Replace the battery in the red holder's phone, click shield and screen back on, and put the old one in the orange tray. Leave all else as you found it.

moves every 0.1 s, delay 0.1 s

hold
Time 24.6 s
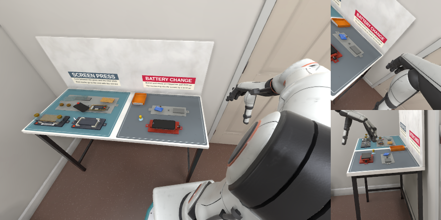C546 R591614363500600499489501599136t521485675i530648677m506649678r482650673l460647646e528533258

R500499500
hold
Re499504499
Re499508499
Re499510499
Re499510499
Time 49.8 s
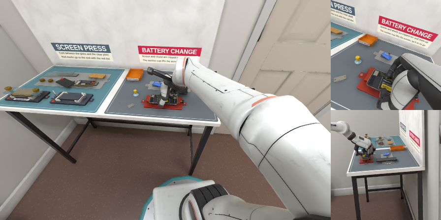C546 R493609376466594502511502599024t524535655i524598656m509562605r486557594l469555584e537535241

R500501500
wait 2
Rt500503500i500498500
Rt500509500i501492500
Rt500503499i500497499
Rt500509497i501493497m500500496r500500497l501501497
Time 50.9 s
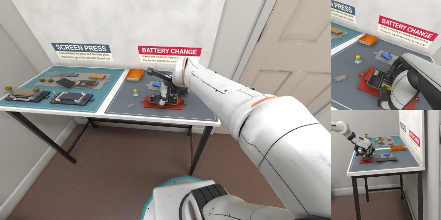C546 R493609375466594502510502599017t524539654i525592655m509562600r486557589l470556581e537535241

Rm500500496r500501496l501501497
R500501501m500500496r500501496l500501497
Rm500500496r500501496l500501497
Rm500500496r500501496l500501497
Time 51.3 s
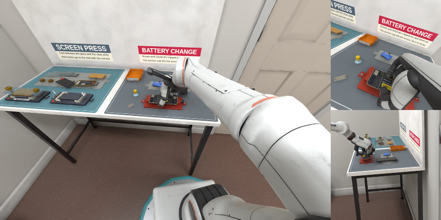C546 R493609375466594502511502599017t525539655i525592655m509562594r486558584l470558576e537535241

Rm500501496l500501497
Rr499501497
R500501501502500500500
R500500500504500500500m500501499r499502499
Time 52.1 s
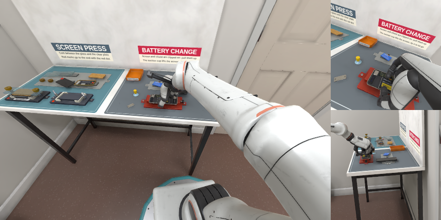C546 R493609375466594509510495599017t525540654i525593656m509564589r485560580l469559573e539537236

R500499500504500499500
Rt500515495i502485493r500501499l500500499
Rt500511496i501490495m500501499r500502498l500501499
Rt500508497i501492496
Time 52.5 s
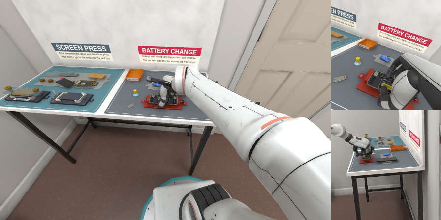C546 R493609375467594513510490599017t525540654i525593656m509564589r486561579l469559572e540537235

Rt499509497i501491496
Rt499507498i501493497
R500499500l501499500
R500493502497500501500t500509497i502491496r500500501
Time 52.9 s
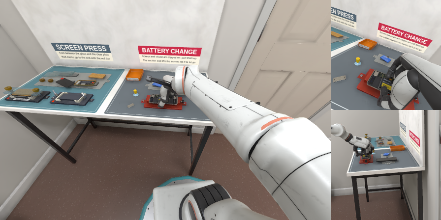C546 R493609375467594513510490599018t524539655i524593656m509565588r486562579l468560572e540537235

R499485505493500501500t500508497i501492496
R494476513489500501500
R487473522486500501500
R477482533489500500500t501510496i502491496
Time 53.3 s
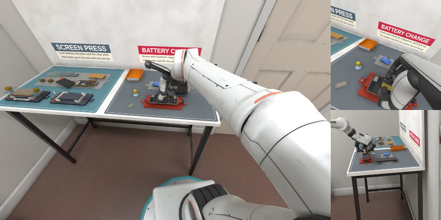C546 R490600380466594499511505599018t524539655i524593656m509565588r486562579l469559572e536534246

R469493541494500500500t501512496i502489495m500499501
R465500545496500500500t501514495i502487494
R465500545497500500500t501516494i502486493
R465500545498500500500t501518493i503484493
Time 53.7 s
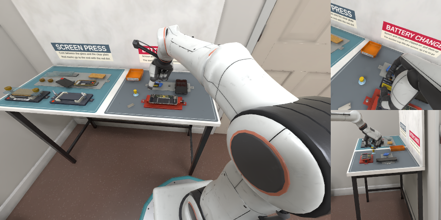C546 R476598398467594490511514598018t524539655i524593656m509564589r486562579l469559572e530533272

R465499544499500500500
R465499544499501500500t502519493i503483493
R464499545498501500500i503483492
R468500541
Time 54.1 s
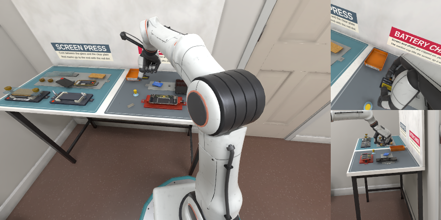C546 R461598418469594486512518598017t524540655i525593656m509564589r486562579l469559572e520540297

R470500538499500501500
R473502535499500501500
R476506532
R478508528500501501500
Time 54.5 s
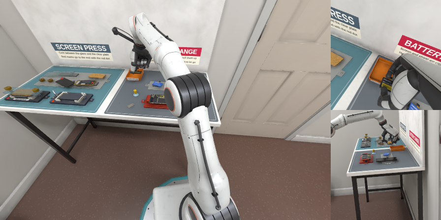C546 R449600433469594483511521597017t524540655i525593656m509564589r486562579l469559572e510555316

R481511525
R484516521e485540528
R490511513e491528517
R496504505t501517493i503484493r500500499e496512507
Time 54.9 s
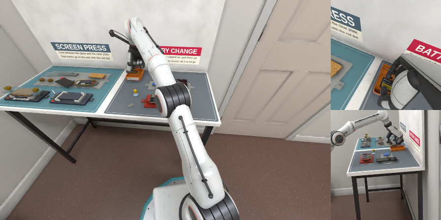C546 R442606441469593483512522597017t524540655i525593656m509564589r486562579l469559572e504570329

R500497501t501518492i503483492e500500501
Rt501516493i502485493m500501499
Rt500511495i501489495m500501498l500501500
R502504500499500501500t500508497i501492497
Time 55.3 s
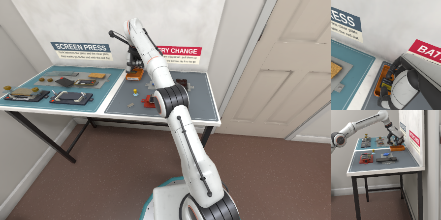C546 R442606442468593484512521597018t524540655i524593656m509564588r486562579l469559571e504570329

R503510500497500501500m500499500
R503514500496501500500m500500501
R501514500m500500501l500499501
R501509499t500503499i500497499l501500500
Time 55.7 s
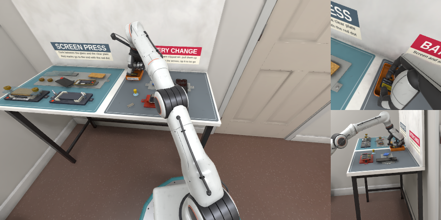C546 R442611442468593480513525596018t524540655i524593656m509564588r486562579l468560572e504573330

Rt500499500i500501500m500500499l500501500
Rl500501500
Rt500498500i500502500
Rt500497500i500502500m500499504r500499502l500499502
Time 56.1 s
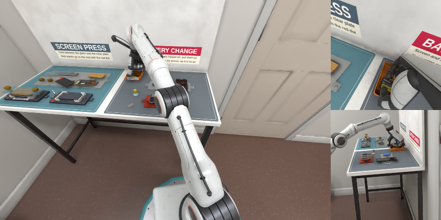C546 R442612442468593480513525596019t524539655i524594656m509564588r486562579l468560572e504571330

Rt500498500m500499507
Rm500498507r500499502
Ri500501500m500499504r500499502l501500502
Rr500499503
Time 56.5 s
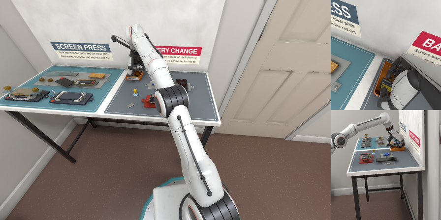C546 R442612442468593480513525596021t524537655i524595656m509562595r486560581l468559574e504571330

Rl501500502
Rr500499502l501499501
Rr500499502
Ri499501500l501499501
hold
Rl500499501
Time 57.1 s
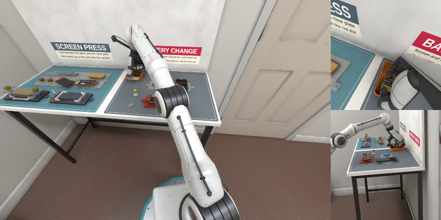C546 R442612442468593480513525596021t524537655i524596656m509562595r486559585l469558577e504571330

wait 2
R501488498502500500500
R502477497504500500500t499497499i499503500l501500500
R506468494506501500500m500500503r500499503l501500502
R511469491508502499500t500498500i500501500m500500506
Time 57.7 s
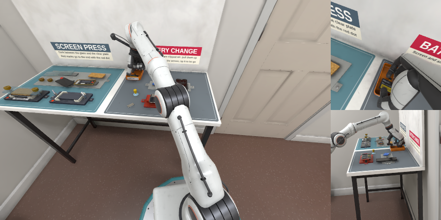C546 R443606442468593484513521597023t524535655i524598656m509562595r486559585l469557577e505566326

R518477486508503499500m500500507l500500504
R525491482505505500500m500500506r500500503
R529501481503506501500m500500504
R534503478503507500500r500500503l500500502
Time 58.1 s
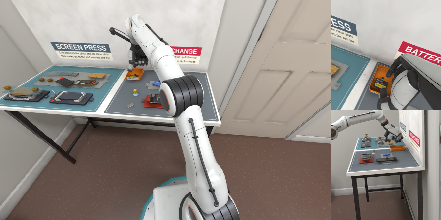C546 R451599436468594494519512597025t524534655i524598656m509562604r486558590l469557581e513549310

R539504474504508499500r500500503
R542504472504508500500
R543504471503508500500r500499502l501499501
R542505472503508499500
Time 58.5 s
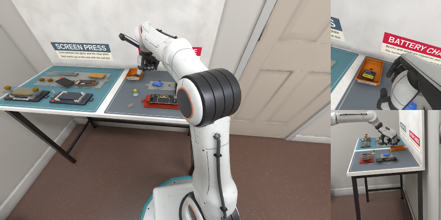C546 R467601426466594504530506595025t524534655i524598656m509562605r486558593l469557583e522538291

R540505473503508499500l501499501
R535505477502507499500l501499501
R528503482501505499500
R516502489500503499500
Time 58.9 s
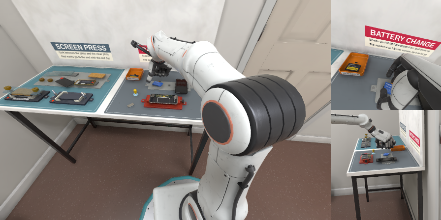C546 R483603416467593513540502592025t524534655i524598656m509562605r486557594l470556584e528534276

R506501496
hold
hold
R499506504500500499500
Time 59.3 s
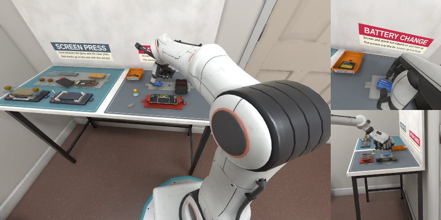C546 R486603414468594513542501591025t524534655i524598656m509562605r486557594l470555584e529534275

R497512508
R497515508
R498512506
R499511503
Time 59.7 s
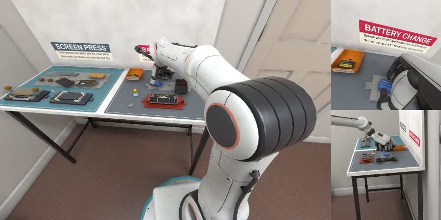C546 R484608417468594513542501591025t524534655i524598656m509562605r486557594l470555584e527534279

R500509500
hold
hold
hold
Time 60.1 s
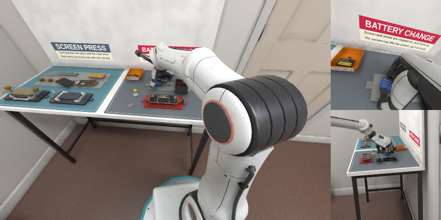C546 R484612418468594513542501591025t524534655i524598656m509562605r486557594l470555584e527534280

hold
Rt500504499i500497500
Rt500506499i500495500
hold
Ri501495500
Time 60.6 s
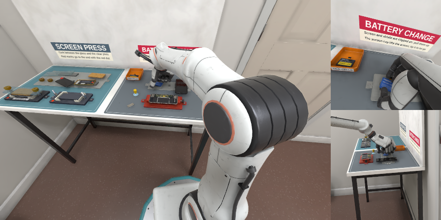C546 R484612418468594513542501591018t524539654i524594656m509562605r486557594l470555584e527534280

Ri501495500
Rt500499500i500498499
Rt501505498i501494497m500500497r499501497l500500498
Rt501510496i501490495m500500495r500500496l500500496
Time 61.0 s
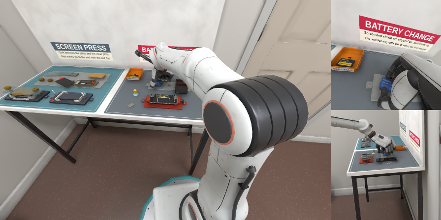C546 R484612418468594513542501591017t524538654i524592656m509562604r486557593l470556584e527534280

Rt501513495i502489495r500500496l501501496
Rt501515495i502487495m500500495r500500496l501501496
Rm500500496r500500496l501501497
Rm500500496r500500496l500501497
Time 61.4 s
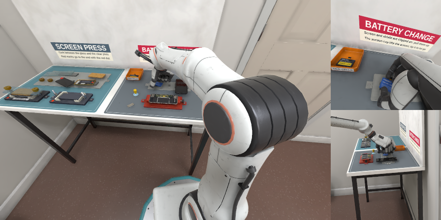C546 R484612418468594513542501591017t524539655i524592657m509562598r486557588l470557579e527534280

Rt501514495m500500496r500501496l500501497
Ri503486494m500500496r500501496l500501497
R501494500m500500496r500501496l500501497
R501487499m500501496r499501497l500501497
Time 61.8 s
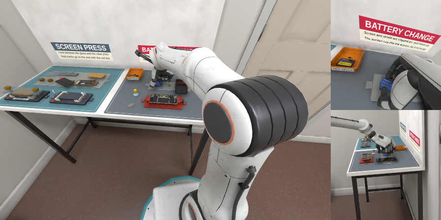C546 R484611418468594513542501591017t524539655i525592657m509562593r486558583l470558575e527534280

R501477496500499500500
R502472491500498500500m500502498r499502498l500501499
R506479476501495500500
R510490460501491500500
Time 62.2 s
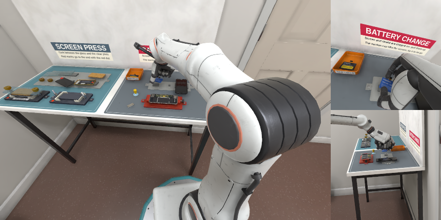C546 R485602413468594513538500592018t524539655i525592657m509564589r486559580l469559573e529533274

R512496452501490500500r500502499
R512498451500489500500
R511500451500489500500
R511501452500489500500
